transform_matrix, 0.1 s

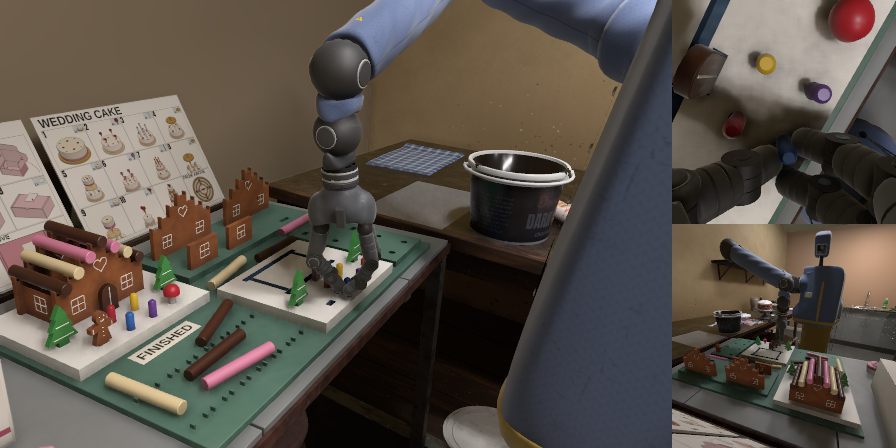R 542 -102 55, -6 -8 -100, -82 -57 9, 0, tips 0 -13 176, 15 14 178, -15 5 176. Camera 13 620 503, 57 -74 -36, -78 -62 4
matrix: 0.575 -0.816 -0.058 0.542 -0.818 -0.570 -0.079 -0.102 0.032 0.093 -0.995 0.055; gripper: 0.000; thumb: 0.000 -0.013 0.176; index: 0.015 0.014 0.178; middle: -0.015 0.005 0.176

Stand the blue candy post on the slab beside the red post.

matrix: 0.575 -0.816 -0.058 0.542 -0.818 -0.570 -0.079 -0.102 0.032 0.093 -0.995 0.058; gripper: 0.005; thumb: 0.000 -0.016 0.176; index: 0.015 0.017 0.178; middle: -0.015 0.008 0.176
